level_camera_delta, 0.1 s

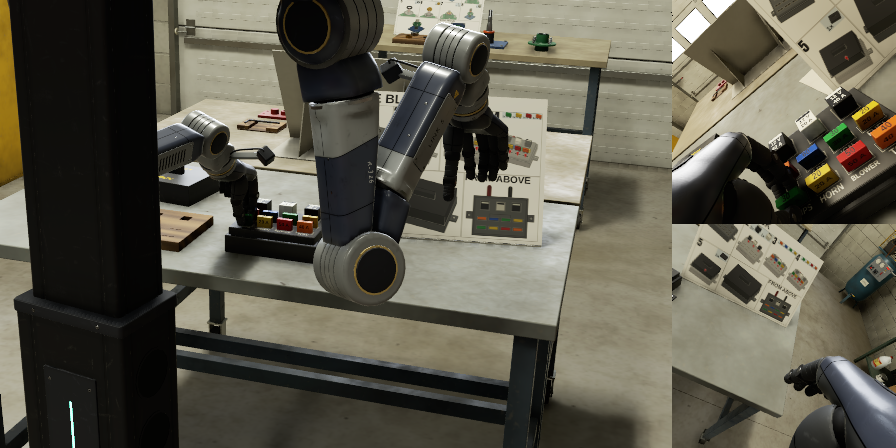R 197 417 1352, 0 100 0, 44 0 90, 96, tips 15 -12 123, 21 106 124, 4 106 125, -13 107 122, -28 104 102. L -157 611 1731, 4 99 13, -29 14 -95, 10, tips 15 -33 124, 23 -59 125, 7 -57 125, -10 -43 56, -22 -41 51. Base. Camera 680, 1 34 94, 100 -3 0

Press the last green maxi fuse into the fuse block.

R500500500500500500500 L500481501500500500507t500504500i500497500m500492500r500501501l500501501 B500500500
